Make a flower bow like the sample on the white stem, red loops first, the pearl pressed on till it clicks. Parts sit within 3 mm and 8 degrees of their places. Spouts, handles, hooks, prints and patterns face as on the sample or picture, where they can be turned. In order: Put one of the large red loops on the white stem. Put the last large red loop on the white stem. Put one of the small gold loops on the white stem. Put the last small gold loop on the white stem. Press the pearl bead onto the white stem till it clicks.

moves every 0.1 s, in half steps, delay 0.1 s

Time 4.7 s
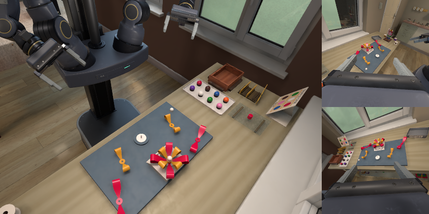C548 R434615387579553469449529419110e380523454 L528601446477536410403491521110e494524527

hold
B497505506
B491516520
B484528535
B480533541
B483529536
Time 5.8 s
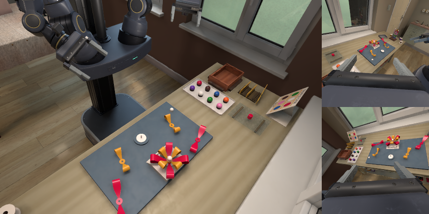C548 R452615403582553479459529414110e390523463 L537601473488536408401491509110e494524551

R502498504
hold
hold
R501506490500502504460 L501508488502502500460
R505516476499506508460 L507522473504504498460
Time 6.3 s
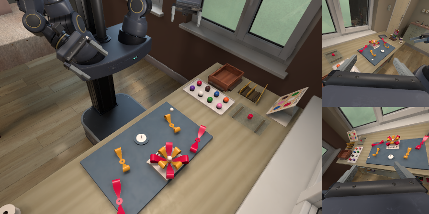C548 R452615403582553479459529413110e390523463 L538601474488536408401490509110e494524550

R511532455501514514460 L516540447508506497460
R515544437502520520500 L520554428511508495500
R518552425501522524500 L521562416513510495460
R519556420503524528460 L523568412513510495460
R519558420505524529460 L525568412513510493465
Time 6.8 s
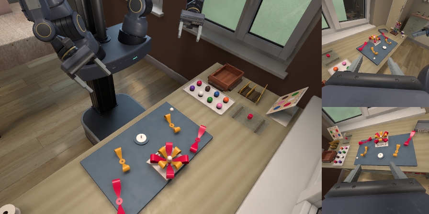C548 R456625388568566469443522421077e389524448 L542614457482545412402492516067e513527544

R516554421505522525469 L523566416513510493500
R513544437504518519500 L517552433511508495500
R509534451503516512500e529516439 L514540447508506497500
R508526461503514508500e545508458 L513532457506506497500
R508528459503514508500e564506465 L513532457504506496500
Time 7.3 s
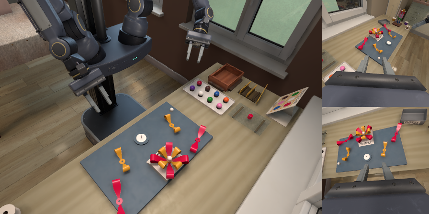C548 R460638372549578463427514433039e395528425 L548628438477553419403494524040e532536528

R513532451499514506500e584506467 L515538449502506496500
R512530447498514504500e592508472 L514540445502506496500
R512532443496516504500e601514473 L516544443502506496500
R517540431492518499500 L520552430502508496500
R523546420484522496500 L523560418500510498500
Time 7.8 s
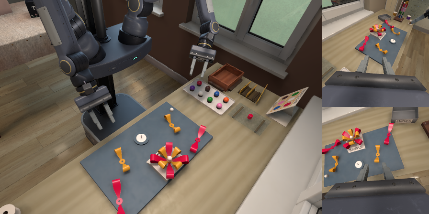C548 R464647358540580456418510443039e416531416 L552640423474557422404496529040e542545515

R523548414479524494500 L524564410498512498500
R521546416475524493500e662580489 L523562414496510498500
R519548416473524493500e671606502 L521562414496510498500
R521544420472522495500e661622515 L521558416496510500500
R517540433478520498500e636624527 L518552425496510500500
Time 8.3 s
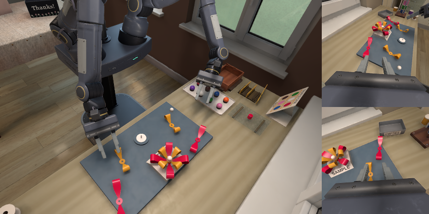C548 R470660335532567433409504460039e455549411 L558657399466556424408498539040e550565494

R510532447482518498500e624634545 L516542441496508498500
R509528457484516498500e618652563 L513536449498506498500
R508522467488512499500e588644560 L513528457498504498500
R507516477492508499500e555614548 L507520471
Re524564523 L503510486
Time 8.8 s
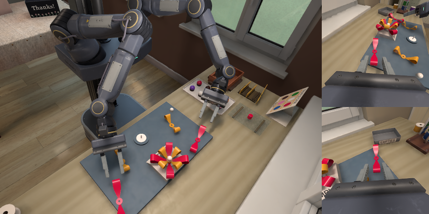C548 R474667322523557421404500471039e486583422 L563667385462555425411500545040e550584479

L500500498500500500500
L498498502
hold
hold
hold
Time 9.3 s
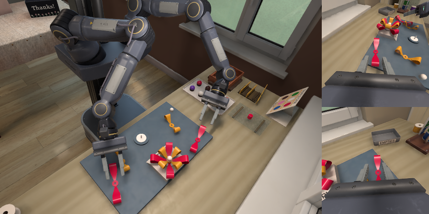C548 R474668321523556420404500472039e489591426 L563668384462555426411500546040e550587478

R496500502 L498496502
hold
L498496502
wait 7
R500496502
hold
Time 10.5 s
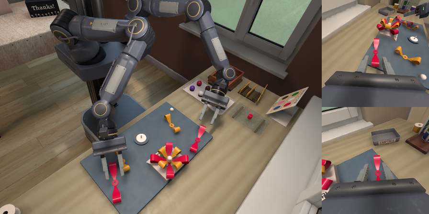C548 R474668321523556420404500473039e489591426 L563668384462555425411500546040e550587478

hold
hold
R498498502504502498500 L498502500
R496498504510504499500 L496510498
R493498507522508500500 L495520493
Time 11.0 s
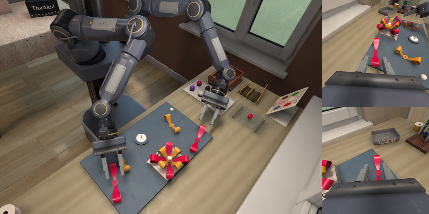C548 R474668321522557421404501473039e489590425 L562668383462555426411500546040e550587478

R495498512530512499500 L493528491
R495496513536514498500 L489534491
R493498513536512500500 L491532491
R493492509530510501500 L493522493
R495494510522508500500 L496510498
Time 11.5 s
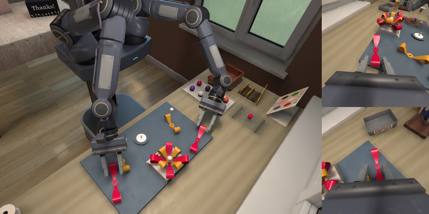C548 R472668324515577439401507485039e471564412 L561677381462555426411500546040e549594475

R497492508518508500500 L498504500
R497492508518508500500 L498504500500502500483
R495490510524510501500
R496494516532514501500
R498492520532512501500
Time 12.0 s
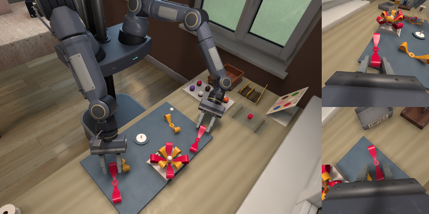C548 R471666325509588454400508496039e436554393 L560678380461555426411500546030e549596474

R500492520526506503500
R498492518511494507500
R497494514497484510500
R497494510493488507500
R499496506
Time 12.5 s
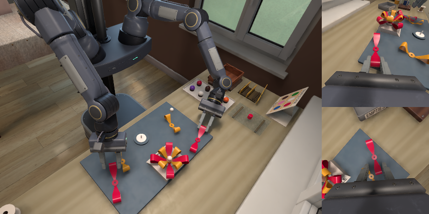C548 R470664329504593464400503494039e427555389 L560678380461555426411500546026e549596474

hold
hold
R497496506493488509500 L500478502
R495492510484476516500 L498452502
R495488513482472522500e541480529 L498420502
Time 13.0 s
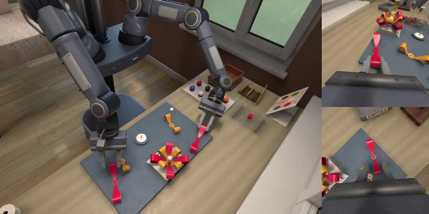C548 R470664329502592461401497488039e428554391 L560675380461555426411500546026e549595475

R493488513483474524500 L492404503
R495488512483476524500 L476410499500504500500
R493492511483478524500 L452432495500508500500
R493498511480484516500 L427464490500514500500
R493502511477492506500 L409484486498516500500
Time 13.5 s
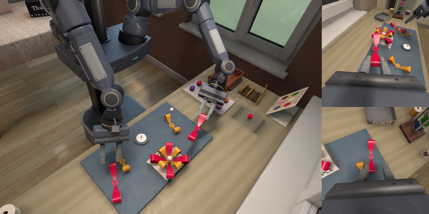C548 R468662332494584446409474469039e439550398 L554655379459555427413500549026e546578477

R495506512477498491500e548502525 L407498488498516500500
R495510512480502484500e518508504 L415500489500516500500
R497516512480502478500e486514478 L415506489500516500500
R499516510477502473500 L405516488500516500500
R501514510477500467500 L403528488500516500500
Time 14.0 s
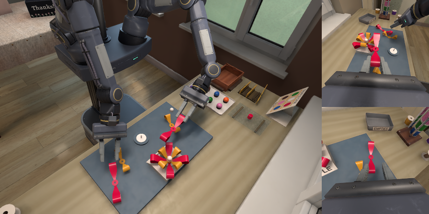C548 R467665335503572431406478473039e445550401 L530656376448555434421500562026e541574473

R503512512480498466500 L407540488500516500500
R503512512483498468500e447540448 L419544489500514500500
R503508510489498475500e456534459 L444538494500510500500
R501502506494498485500e471524475 L470524499500506500500
R502498504497498494500 L488510503
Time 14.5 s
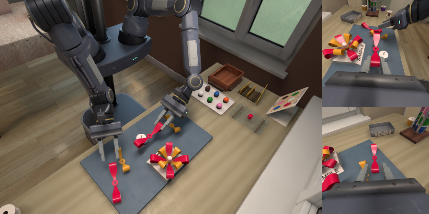C548 R468668337520558421403499474039e433559389 L510666373441555441429500571026e536580465

hold
L500498502
L500498502
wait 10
R502500502 L495500508
R502502502e493508491 L489500511
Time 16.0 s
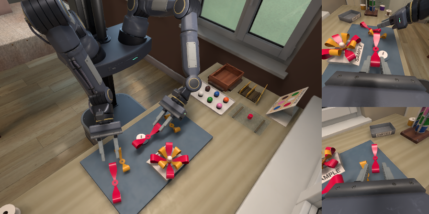C548 R468668337522557421404500474039e431560387 L509667373441555441430500571026e535581464

R502504500e487514489 L480500516
R498508498e489516487 L474502521
R500514496e497518488 L473506523
R503516494e503520488 L478510520
R503520494e501524488 L487516513
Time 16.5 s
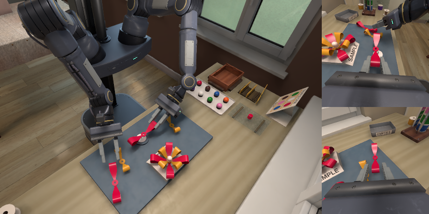C548 R468670337522557421404500474039e429563385 L504668376441555441430500571026e536579466

R503518494e496526485 L495518506
R503518494e494528485 L498520502
R503516494e495526487 L500520502
R502516496e497522490 L500520502
R500510498 L500516502
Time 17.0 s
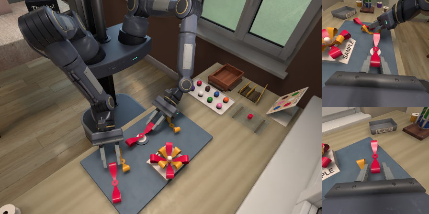C548 R469676334521557421404500474039e428569381 L502673378441555441430500571026e537583466

R500506500500502500500 L500512502
R500502500 L500508504
R502500502
hold
R500498502
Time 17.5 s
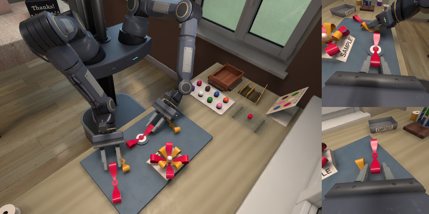C548 R469678334521558421403500475039e428571380 L502676378440555441430500571026e538586465

R500498502500500500484 L500498502500498500513
hold
L500498502500500500500
hold
hold
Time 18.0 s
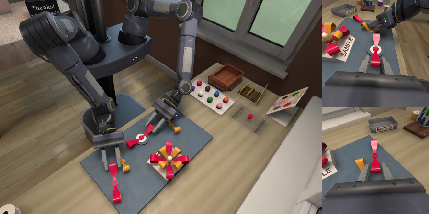C548 R469678334521558421403500475028e428571380 L502676378441554441429500571039e538586465

hold
hold
R500498502500500500497
R500498502500500500497
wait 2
R500492502 L502492504
R500486502 L503482506
R500476502 L507466511
R500470502 L511458513500498500500
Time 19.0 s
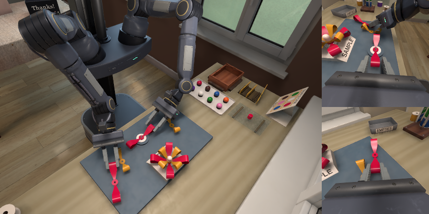C548 R469676334521558421403500475026e428570381 L502674378441555441429500571039e538584466

R500460502 L514458516502492496500
R500454504 L514468516507484495500
R501452506498498500500 L514482518509476493500
R503454510498496500500 L516494518511470491500
R502464518500494500500 L518500520515466490500
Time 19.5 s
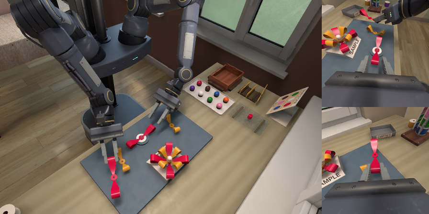C548 R469666334522557421404500474026e425562385 L506666382452560436420500560039e539573471

R503474526500490500500 L516500520515464490500
R506482535500486500500 L514500522515466492500
R510488541500484500500 L516504522515466494500
R511494547500482500500 L514502522513466495500
R510498553500482500500 L516502524512464497500
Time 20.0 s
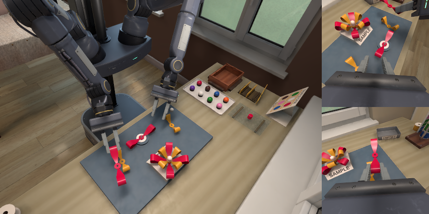C548 R471661342531557424407500463026e421556388 L511667387478572434405500532039e541568477

R510500553500482500500 L518498522506466499500e549554533
R510500553500480500500 L514498520500466498500
R510502555500480500500 L516498520496464500500
R510502553500480500500e502504498 L516496518492464499500
R510506553500480498500e505508494 L516496518488464499500
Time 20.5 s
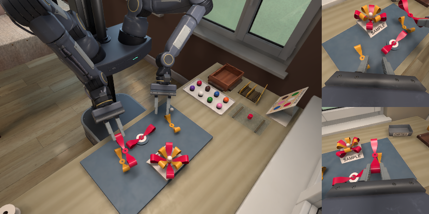C548 R474661356543558431415500447026e419555388 L515667392500574432400500500039e553582486

R510508553500480498500e503512492 L516494518484466498500
R509512549500482500500e503516488 L516494518482466496500
R509512547500484500500e505518488 L516494520482464496500
R508512539500486500500 L514496520486466497500
R505512531500488500500 L514496518488470495500
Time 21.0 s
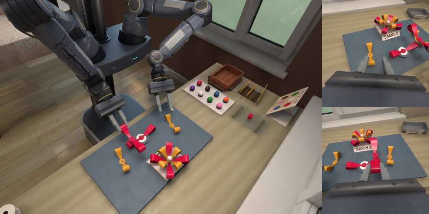C548 R477664369555558439425501434026e420558386 L519665397525563427405500468039e557594487

R502508520500492500500 L511496513492478495500
R501506514500496500500 L505498511494486497500
L501498506
hold
hold
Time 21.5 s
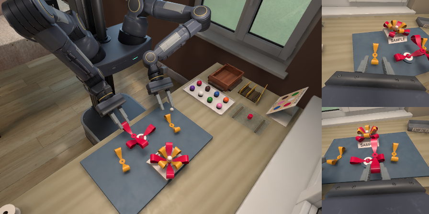C548 R477666373558558442429501430026e420561385 L521665399537558428411500454039e557599485

hold
hold
L500498502500498500500
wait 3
R505500507 L500502502
R513502511 L500506500
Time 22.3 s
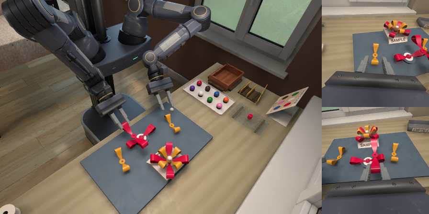C548 R477666373557558442429500430026e420561385 L521665399537558428411500454039e556599485

R524506521 L502510498
R529510525 L502514496
R528512523 L503518494
R518516516 L503522494
R509520509 L503524494
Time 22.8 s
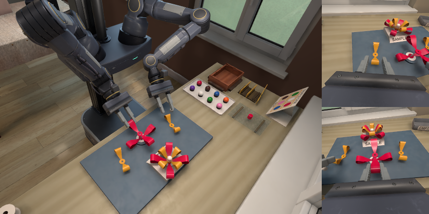C548 R484669378557558442429500430026e427565384 L522669398537559428411500454039e556602484

R502522504 L503524492
R500522502 L505520492
R500520502 L502514496
R498516502 L500510498
R498510502 L500506500
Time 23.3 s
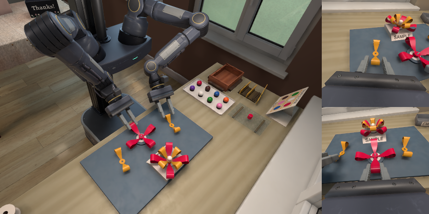C548 R484675379557558442429501430026e431572381 L523675396537558428411500454039e555606483

L500502500
hold
hold
R500498502500500500513 L500498502500500500484
hold
hold
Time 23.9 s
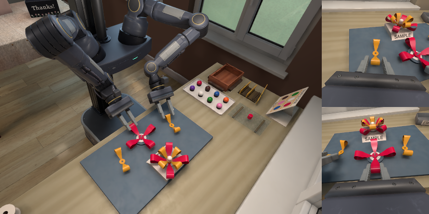C548 R484676379557558442429501430026e431574380 L523675395537559428411500454036e555607482

hold
hold
hold
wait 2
R498492504 L498490502
R495482506 L498478502
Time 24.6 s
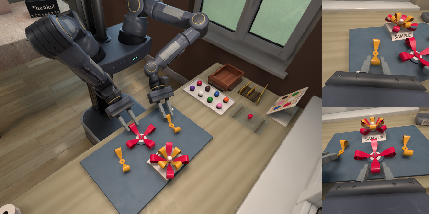C548 R484676379557558442429501430039e431574380 L523675395537559428411500454026e555607482

R491466507e494466515 L498460502
R487456505 L496448500500502500500
R481458488500506500500 L487450495500508498500
R475468467500514500500 L475460487500516500500
R468482438500522502500 L462476480500524500500
